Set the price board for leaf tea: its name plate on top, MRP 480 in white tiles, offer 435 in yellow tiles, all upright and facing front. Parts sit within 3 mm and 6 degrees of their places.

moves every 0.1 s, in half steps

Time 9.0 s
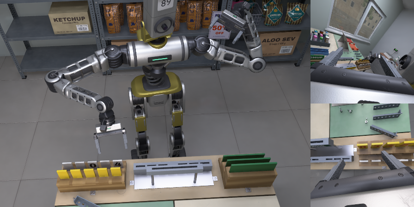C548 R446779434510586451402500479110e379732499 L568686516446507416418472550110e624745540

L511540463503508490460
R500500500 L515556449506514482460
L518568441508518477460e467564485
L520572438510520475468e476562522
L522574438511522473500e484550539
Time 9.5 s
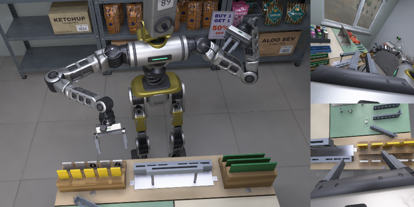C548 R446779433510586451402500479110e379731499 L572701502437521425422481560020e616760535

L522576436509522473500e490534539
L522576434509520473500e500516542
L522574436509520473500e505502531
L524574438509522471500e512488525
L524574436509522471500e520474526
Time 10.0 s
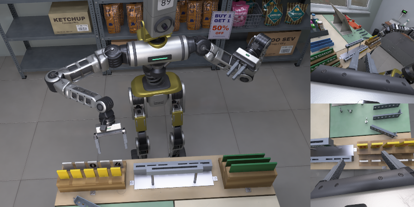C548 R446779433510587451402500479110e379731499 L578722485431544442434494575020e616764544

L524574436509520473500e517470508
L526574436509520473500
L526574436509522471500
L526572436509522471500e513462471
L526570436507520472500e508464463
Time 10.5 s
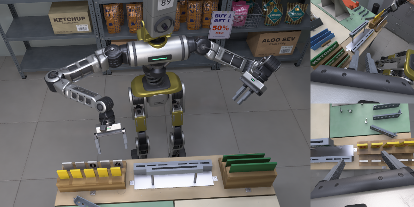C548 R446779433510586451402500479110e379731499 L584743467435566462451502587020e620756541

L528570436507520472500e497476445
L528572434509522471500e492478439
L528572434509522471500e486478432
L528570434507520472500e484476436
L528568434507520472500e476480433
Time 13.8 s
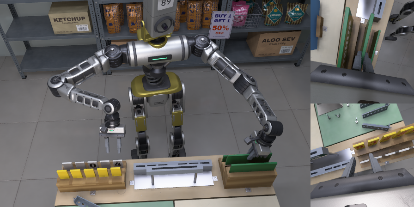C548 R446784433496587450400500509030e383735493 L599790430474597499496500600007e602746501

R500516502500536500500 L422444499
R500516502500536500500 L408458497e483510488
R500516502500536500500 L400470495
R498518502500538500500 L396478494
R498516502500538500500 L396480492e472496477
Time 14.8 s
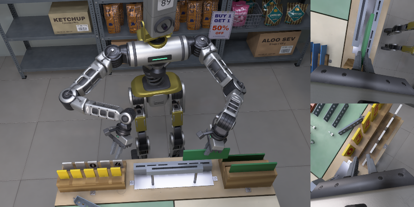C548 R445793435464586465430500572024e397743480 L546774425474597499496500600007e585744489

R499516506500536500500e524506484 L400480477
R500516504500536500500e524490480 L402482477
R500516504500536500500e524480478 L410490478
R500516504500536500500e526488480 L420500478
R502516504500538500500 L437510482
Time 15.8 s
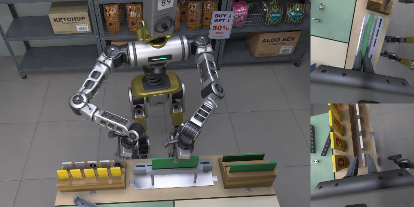C548 R445802437450586495491500600024e409743472 L514776417474597499496500600007e560738481

R500538502500512500500
R500544500
R500540500
R500530500
R502516500
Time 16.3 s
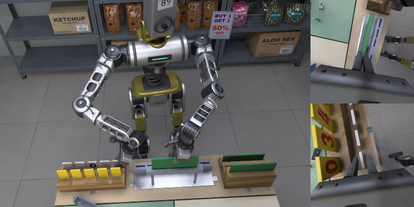C548 R445812437450586498496500600024e412748472 L514776417474597499496500600007e560738481

R500506500
hold
hold
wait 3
L500502500
L498504500
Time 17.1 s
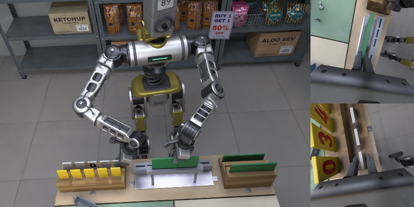C548 R445813437450586498496500600024e412748472 L514776417474597499496500600007e560738481

L500508500
L500510500
L500510500
L500510502
L500510502
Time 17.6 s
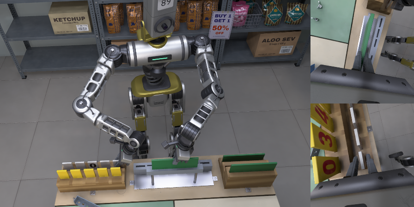C548 R445813437450586498496500600024e412748472 L514779417474597499496500600007e560740481

L500510500
L500510500
L500510500
L500510500
L500510500
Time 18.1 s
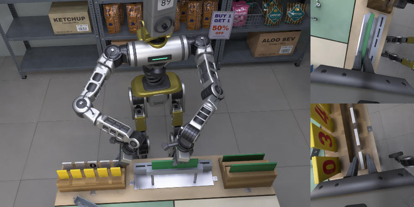C548 R445813437450586498496500600024e412748472 L514782417474597499496500600007e560741481

L500510500
L500506500
L500502500
hold
hold
L500502500500500500517
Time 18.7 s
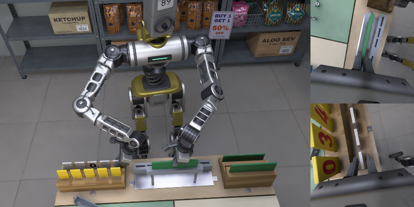C548 R445813437450586498496500600024e412748472 L514783417474597499496500600007e560742482

hold
hold
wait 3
R500500500500500500476
hold
hold
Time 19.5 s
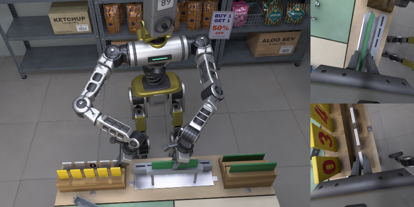C548 R445813437450586498496500600007e412748472 L514783417474597499496500600024e560742482

hold
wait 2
R500486500 L500486500
R500472500 L502468500
R502456500 L508446505500500502500
R506450501500496500500 L517434510500500504500
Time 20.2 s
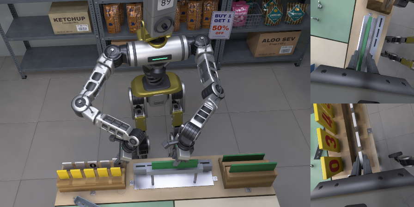C548 R445807437450587498496500600007e411746472 L515777417474596499496500600024e561739481

R516450498500484500500 L546444524499498508500
R528458497500472498500e505466488 L573462537499496512500e586528524
R539468496500466498500e509462487 L588484544499496514500
R539478496500464498500e511472489 L590498549501498514500
R541488496502464496500 L590508549501498514500
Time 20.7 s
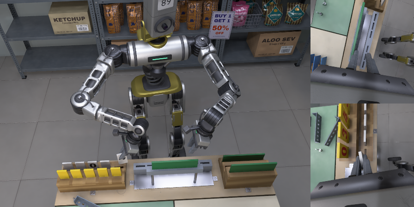C548 R453797436453587486471500596007e412738470 L533768427464593497494501600024e582745488

R543490496502464496500 L590510547501498514500e593522561
R542492498503464494500 L590510547501496514500e588514566
R542494498503464494500 L590510549499496514500
R545496496503462494500 L588510548499498514500
R545496496505462494500 L588510546501498516500
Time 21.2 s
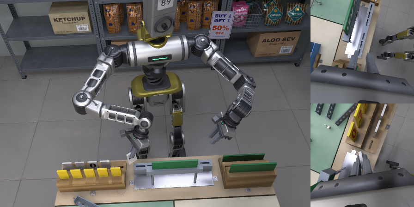C548 R465795435465590473440500580007e415736468 L558770440452587494490501600024e605751507

R544498498505464494500 L590508545501498516500
R544498500505464494500 L590508547499498514500
R544498500507464495500 L590508547499496514500
R546498498507464495500 L588510546499496514500
R546500498507464495500 L580508542501498512500
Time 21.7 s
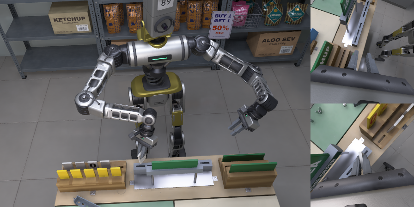C548 R477795435479593469416500555007e418736467 L583773453440580492487501599024e617751526

R544500500504464496500 L569506537501498510500
R542498500504464496500 L550506525
R544498500504464498500 L531506517
R544498498504462498500 L513502507500500500500
R544500500504462498500
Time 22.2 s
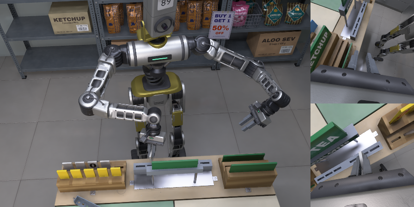C548 R489794435493594468403500523007e423735465 L595774459436577491486500599024e621750534

R544498500502464498500
R544498500502464500500 L500500500
R544498500500464500500
R544498500500464500500
R542498500498464500500
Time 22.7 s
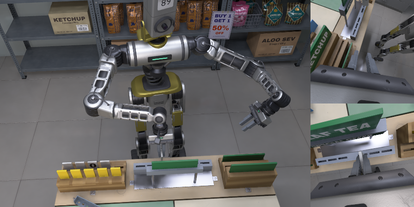C548 R502794435504595469401500488007e429735464 L595774459436577491486500599024e621750534

R542498500498464498500
R544498500496464498500
R544498500496464498500
R544498502494464497500
R544498502494464497500
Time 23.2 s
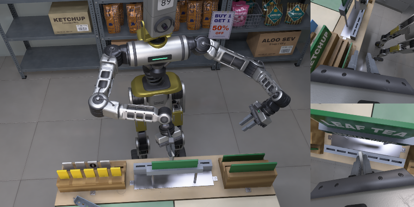C548 R514793435516594469411501455007e434735463 L595774459436577491486500599024e621750534

R544498500494464497500
R544498500494462495500
R544498500495462493500
R544498502495464493500
R544496502494464495500
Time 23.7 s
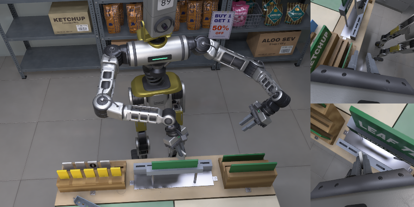C548 R526793435530591472432501427007e438736463 L595774459436577491486500599024e621750534

R544496502494464495500
R546498502495464493500
R544500502497464494500
R544500504499464494500
R544500504499464494500
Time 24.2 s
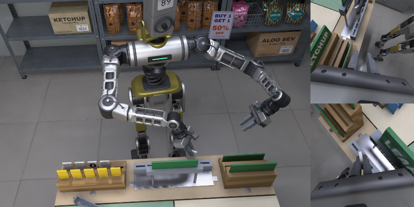C548 R538793436543588482460500408007e444738463 L595774459436577491486500599024e621750534

R544502504499462494500
R542504504498462496500
R542506504498464496500
R542510506498464498500
R538518504498472498500
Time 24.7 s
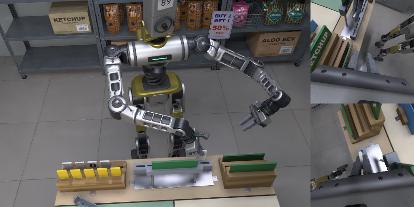C548 R550794437550587498494501400007e455742464 L595774459436577491486500599024e621750534

R534524503498480500500
R522526502500490500500
R510524501
R502516498
R500506500
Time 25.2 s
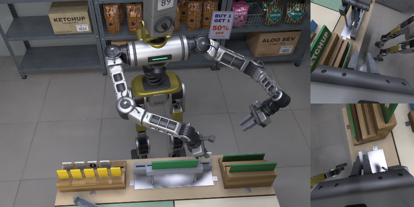C548 R555800438550586502503501400007e462745467 L595774459436577491486500599024e621750534

hold
hold
hold
hold
R500502498
R500504498
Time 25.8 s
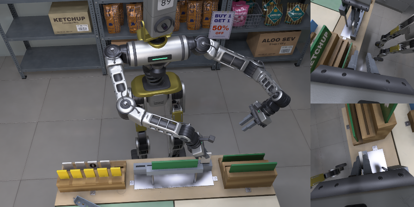C548 R555801437550586502503500400007e462745467 L595774459436577491486500599024e621750534

R500508500500498500500
R500510500
R500512500
R500512500
R500510500
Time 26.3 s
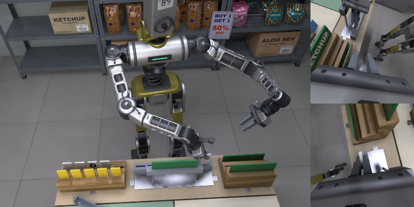C548 R555803438550586502504500400007e463747467 L595774459436577491486500599024e621750534

R500510500
R500510500
R500510500
R500510500
R500510500
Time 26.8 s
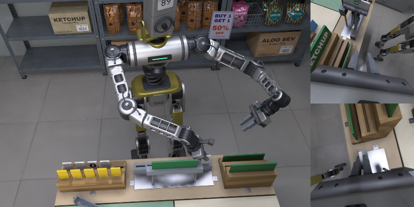C548 R555806438550586502504500400007e463748468 L595774459436577491486500599024e621750534

R500510500
R500508500
hold
hold
R500502500500500500517
hold
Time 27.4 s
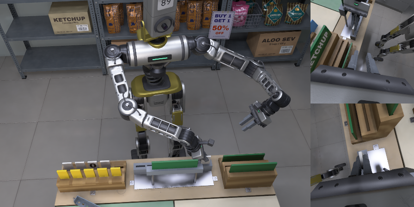C548 R555807438550586502504500400016e464749468 L595774459436577491486500599024e621750534

hold
hold
hold
hold
R500484500
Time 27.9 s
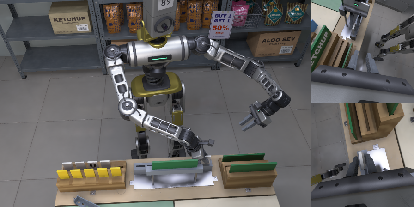C548 R555808438550586502504500400024e464749468 L595774459436577491486500599024e621750534

R498468500
R492446499
R478432498
R448440499
R418458498
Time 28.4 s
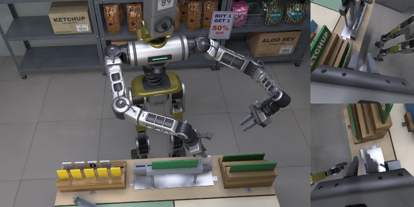C548 R549794437550586502504500400024e455742465 L595774459436577491486500599024e621750534

R402476499500500500500
R396492498
R394500498
R394504498
R396506500
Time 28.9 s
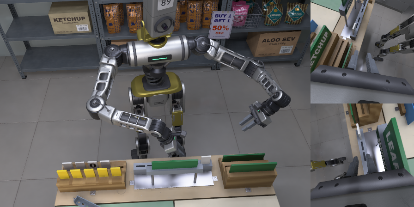C548 R521791437550586502504500400024e427741465 L595774459436577491486500599024e621750534

R396506500
R396504498
R396504498
R396504498
R398504498
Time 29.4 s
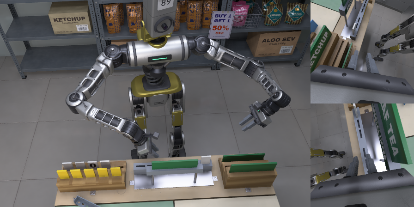C548 R492792437550586502504500400024e404741475 L595774459436577491486500599024e621750534

R398504498e436488544
R396504498e439484547
R396504496
R396504498
R396504498
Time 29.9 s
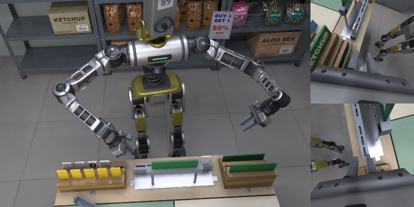C548 R464793436550586502504500400024e388738488 L595774459436577491486500599024e621750534

R396504498
R396504498
R396504498
R396504496
R396504498
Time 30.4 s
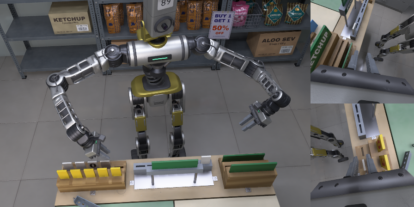C548 R435794436550586502504500400024e379735500 L595774459436577491486500599024e621750534

R398504498
R398504498
R396506498
R396508498
R398514498
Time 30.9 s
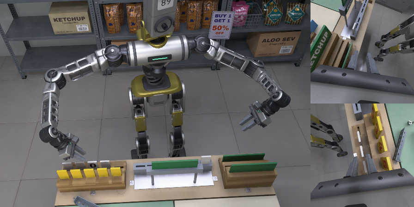C548 R407795435551586502504500400024e376734505 L595774459436577491486500599024e621750534

R402524499500500502500
R420540499
R442554499
R470558499e514516479
R490552499
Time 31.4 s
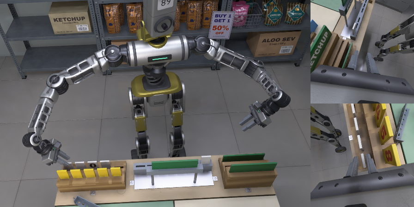C548 R388807435550586502504500400024e379738501 L595774459436577491486500599024e621750534

R498538498
R500530500
R500516502
hold
R500500500
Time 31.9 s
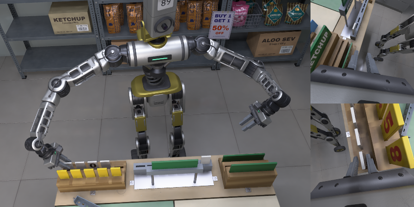C548 R387813435550587502504500400024e380741499 L595774459436577491486500599024e621750533

hold
R500500498500500500476
hold
hold
hold
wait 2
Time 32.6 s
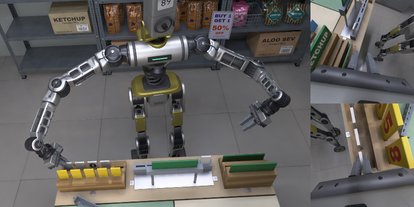C548 R388813435550587502504500400007e381741499 L595774459436577491486500599024e621750533

R500486500
R500470500
R500454500
R502442502
R502422500
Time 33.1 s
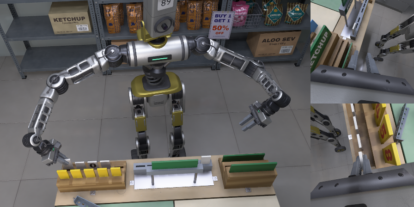C548 R388804435550587502504500400007e378737501 L595774459436577491486500599024e621750533

R508406501
R536410501
R564426500
R588454500
R602478502
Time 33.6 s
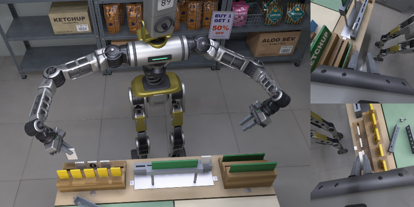C548 R400783435549587502504500400007e375731506 L595774459436577491486500599024e621750533

R608494502
R608504502
R608508502
R608508500e512502475
R608508500
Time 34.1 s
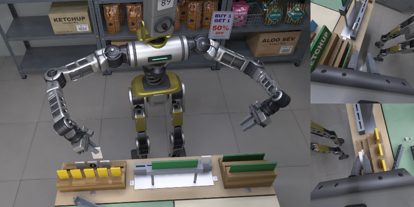C548 R430784436550587502504500400007e377732502 L595774459436577491486500599024e621750533

R608506500
R608508502
R608508502
R608508502
R608508502
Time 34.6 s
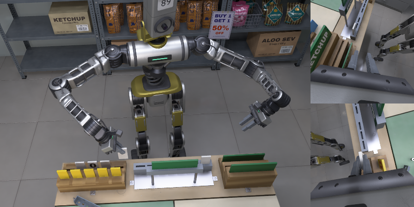C548 R460786436550587502504500400007e386736490 L595774459436577491486500599024e621750533

R606508502
R606506502
R608506500e563506448
R608508500500502500500e567502450
R606508502
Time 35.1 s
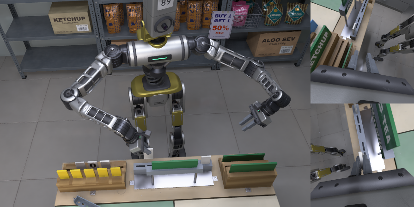C548 R490788436550587502504500400007e402738475 L595774459436577491486500599024e621750534

R606508502
R608506500
R608508502
R606510502
R604512502
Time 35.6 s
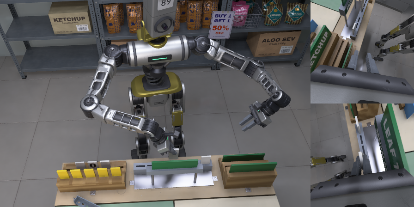C548 R519790437549587502503500400007e426741465 L595774459436577491486500599024e621750534

R600516501
R590522500
R566528500
R542530500
R522530500
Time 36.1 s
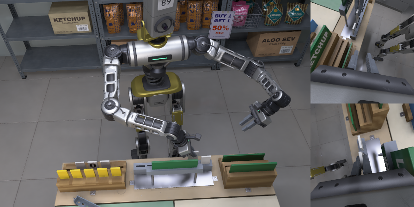C548 R540797437549587502503500400007e447744464 L595774459436577491486500599024e621750534

R510526501
R502516500
hold
hold
hold
R498502500
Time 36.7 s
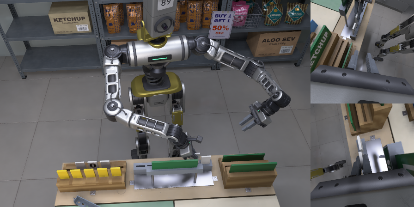C548 R541800437550587502503500400007e448746465 L595774459436577491486500599024e621750534

hold
R500504500
R500508500500498500500
R500510500
R500510500
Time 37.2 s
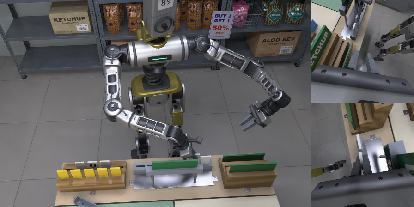C548 R541802437550587502504500400007e448747465 L595774459436577491486500599024e621750534

R500510500
R500510500
R500510500
R500510500
R500510500
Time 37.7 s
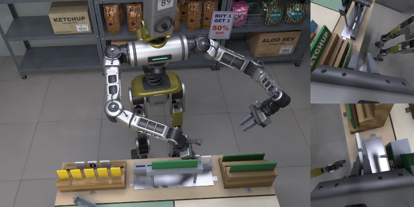C548 R541805437550587502504500400007e449748465 L595774459436577491486500599024e621750534

R500510500
R500510500
R500510500
R500508500
hold
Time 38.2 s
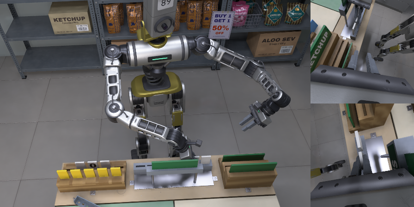C548 R541807437550587502504500400007e449749466 L595774459436577491486500599024e621750534

hold
R500502500500500500517
hold
hold
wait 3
R500498500
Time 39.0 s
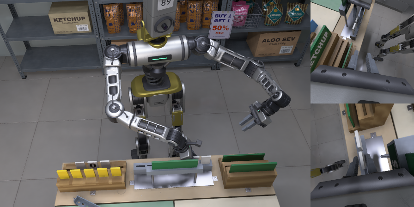C548 R541808437550587502504500400024e449750466 L595774459436577491486500599024e621750534

hold
hold
hold
R500484498
R498466498500502500500
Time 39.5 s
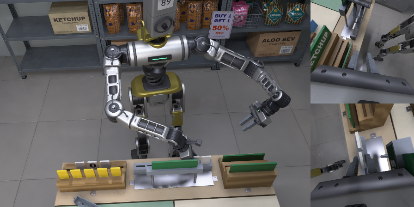C548 R541805437550587502504500400024e449749466 L595774459436577491486500599024e621750534

R492446499500506500500
R484438501500510500500
R470448497500522500500
R458466496500532502500
R452482496502536504500
